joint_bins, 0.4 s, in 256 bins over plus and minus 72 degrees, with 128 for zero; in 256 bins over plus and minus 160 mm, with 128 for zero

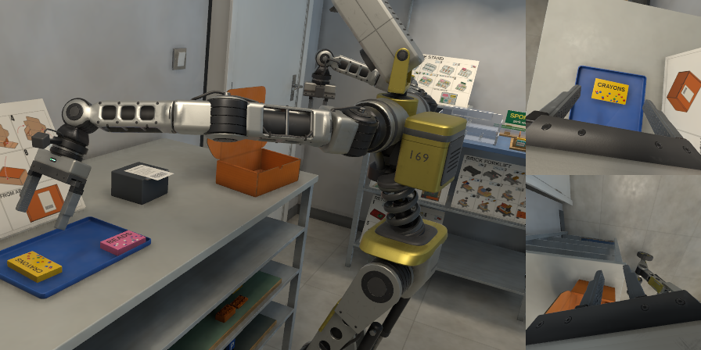R joints 100 64 -84 95 -84 104 -86, 443 -349 191, 0 0 -100, -88 -48 0, 35. L joints 103 60 -122 35 -96 72 -110, 454 720 117, -2 48 -88, 100 4 0, 110. Torso joints 427. Base. Camera -392 1252 540, 52 -80 -31, -82 -57 10

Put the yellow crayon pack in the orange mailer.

128 128 128 128 128 128 128 80 127 127 129 124 129 127 126 255 128 128 128 128
